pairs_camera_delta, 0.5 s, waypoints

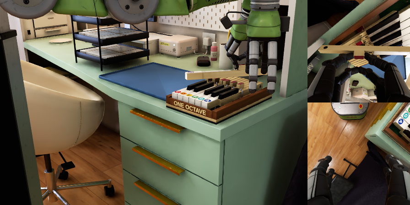R 238 -58 795, 3 94 35, 19 -35 92, 126, tips 18 -74 147, 18 74 147, -18 74 147, -18 -74 147. L 272 -129 1103, -3 75 66, -99 7 -13, 19, tips 19 18 146, 18 -17 146, -18 -5 140, -18 5 141. Base. Camera 407, -3 -94 -35

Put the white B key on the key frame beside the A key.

R: position x=+0 y=+0 z=+0 rotation rx=+0.1 ry=+0.0 rz=+0.0 | L: position x=+10 y=+13 z=-17 rotation rx=+4.6 ry=-30.1 rz=-9.2 grip=-15 thumb thumb_x=+0 thumb_y=-26 thumb_z=-13 index index_x=-2 index_y=+38 index_z=-22 middle middle_x=+0 middle_y=+21 middle_z=-14 ring ring_x=+0 ring_y=-22 ring_z=-13 | base forward=+0 left=+0 turn_left=+0.0
